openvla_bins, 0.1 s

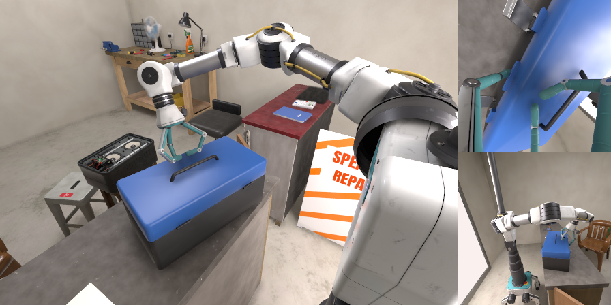R -132 52 712, 28 93 23, 58 2 -81, 52, tips 0 -65 201, 14 8 146, -13 8 146. Base. Camera 584, -1 -83 -55

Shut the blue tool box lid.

128 128 128 128 128 128 72 128 127 127 128 128 128 128 128 128 128 128 128
